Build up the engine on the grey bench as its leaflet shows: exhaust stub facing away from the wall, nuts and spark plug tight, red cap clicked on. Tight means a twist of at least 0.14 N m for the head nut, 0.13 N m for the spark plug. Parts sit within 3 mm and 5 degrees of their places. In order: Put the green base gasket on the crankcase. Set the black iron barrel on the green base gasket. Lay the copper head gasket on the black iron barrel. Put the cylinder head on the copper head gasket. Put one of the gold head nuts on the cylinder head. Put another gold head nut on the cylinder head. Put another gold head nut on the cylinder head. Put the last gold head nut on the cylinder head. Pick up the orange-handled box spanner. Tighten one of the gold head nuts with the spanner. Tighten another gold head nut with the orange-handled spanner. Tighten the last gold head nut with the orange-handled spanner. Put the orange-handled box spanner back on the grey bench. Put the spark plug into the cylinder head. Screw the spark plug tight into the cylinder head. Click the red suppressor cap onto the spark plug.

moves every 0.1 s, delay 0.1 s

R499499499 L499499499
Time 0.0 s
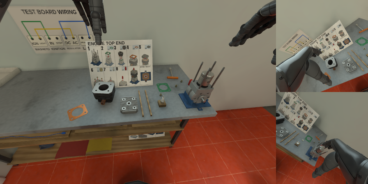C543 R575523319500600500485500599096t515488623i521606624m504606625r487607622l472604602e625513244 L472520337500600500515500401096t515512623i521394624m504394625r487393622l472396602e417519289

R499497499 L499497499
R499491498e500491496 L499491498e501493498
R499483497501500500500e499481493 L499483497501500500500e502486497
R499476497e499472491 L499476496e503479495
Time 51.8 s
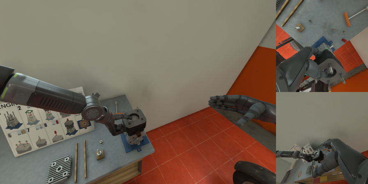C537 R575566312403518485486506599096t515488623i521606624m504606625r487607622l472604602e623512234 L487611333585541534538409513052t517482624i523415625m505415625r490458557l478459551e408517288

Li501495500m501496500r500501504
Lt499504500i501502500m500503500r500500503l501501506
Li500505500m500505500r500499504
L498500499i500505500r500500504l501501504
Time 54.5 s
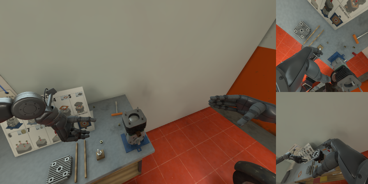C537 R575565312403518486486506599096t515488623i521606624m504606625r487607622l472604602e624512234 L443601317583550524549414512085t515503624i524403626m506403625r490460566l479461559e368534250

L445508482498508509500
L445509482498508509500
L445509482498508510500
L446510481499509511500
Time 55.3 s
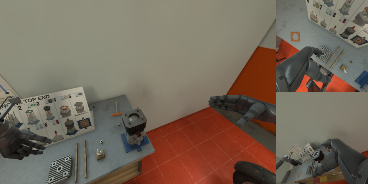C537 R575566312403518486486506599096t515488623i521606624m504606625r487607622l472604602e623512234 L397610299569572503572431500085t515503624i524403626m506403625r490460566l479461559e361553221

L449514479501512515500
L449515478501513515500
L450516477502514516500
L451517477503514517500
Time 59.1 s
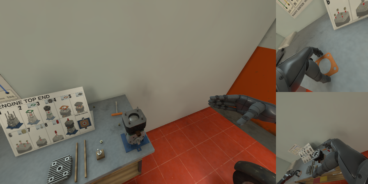C537 R575565313403518486486506599096t515488623i521606624m504606625r487607622l472604602e623512235 L338655264499600501580501440082t515502624i524406626m506404625r490460566l479461559e379577179

Lt500495500i500511500m500512500
Lt500502500i500511500m500512500
Lt500496500i500499500m500502500
Lt501488501i499500500m500502500r500500498l500500498
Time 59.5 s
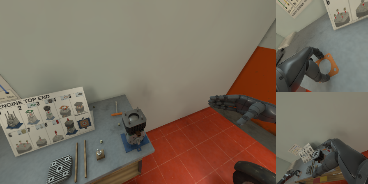C537 R575565313403518486486506599096t515488623i521606624m504606625r487607622l472604602e623512235 L338655265499600501580501439066t515498624i524419626m506417625r490460566l479461559e378577179

Lt501480500i499502500m500503499r500500497
Lt501480500m500505500l501500497
Lm500506499r500500497
Lr500500497l501499497
hold
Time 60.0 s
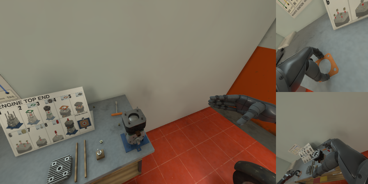C537 R575565313403518486486506599096t515488623i521606624m504606625r487607622l472604602e623512235 L338655264500600501580501440065t514495625i523417626m506414625r490460563l479461557e378577180

Lr500500497l500500498
Ll500500498
L499500500r500499497l500500498
L498497500
L498494500
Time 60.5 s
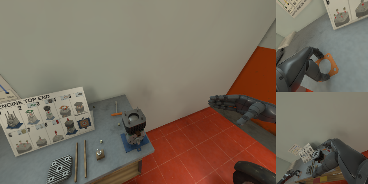C537 R575565313403518486486506599096t515488623i521606624m504606625r487607622l472604602e623512235 L339655264500600501580500440065t514494625i523416626m506413625r490459558l479460553e378576179

L500490500m500508499r500499498l500499499
L501484500
L501478501
L500473501r499498499l500499499
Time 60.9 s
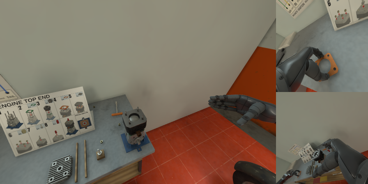C537 R575565313403518486486506599096t515488623i521606624m504606625r487607622l472604602e624512235 L339651264500600501580500440065t514494625i523416626m506413625r490458556l479459552e379575178

L500474501
L500482501
hold
hold
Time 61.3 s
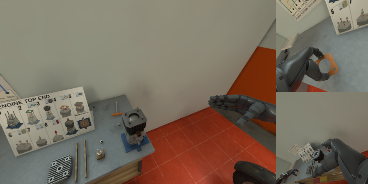C537 R575565313403518486486506599096t515488623i521606624m504606625r487607622l472604602e623512235 L339642264500600501580500440065t514494625i523416626m506413625r490457556l478458551e379571176

hold
L503487508e499499501
L506473516500501500500e497498503
L510461524500502500500e493495508
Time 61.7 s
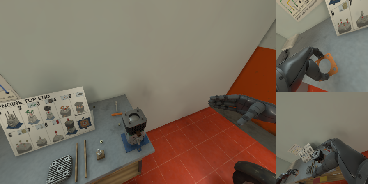C537 R575565313403518486486506599096t515488623i521606624m504606625r487607622l472604602e624512235 L340637266500600501580500439065t514494625i523416626m506413625r490457556l478458551e379571177

L512458526499502500500e491495510
L516456528499502500500
L518456529500502500500
L521459529500503499500
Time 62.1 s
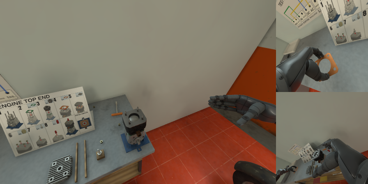C537 R575565313403518486486506599096t515488623i521606624m504606625r487607622l472604602e624512235 L344623275500600500578500437064t514494625i523416626m506413625r490457556l478458551e376569181

L522460529500503499500
L525462529500503500500
L527463530500503500500e486494528
L529465530500503500500
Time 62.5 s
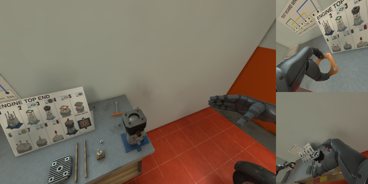C537 R575565313403518486486506599096t515488623i521606624m504606625r487607622l472604602e624512235 L353608286500600501576500435064t514494625i523416626m506413625r490457556l478458551e370565189

L530466530500503500500
L532469529499503500500
L535471529499503500500
L537472530500504499500
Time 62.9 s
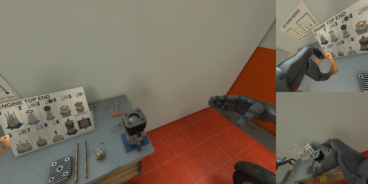C537 R575566313403518486486506599096t515488623i521606624m504606625r487607622l472604602e624512235 L365595297500600500573500432064t514494625i523416626m506413625r490457556l478458551e365561202

L538474529500504499500
L539476529500504500500
L540477529500503500500
L542479528500504500500
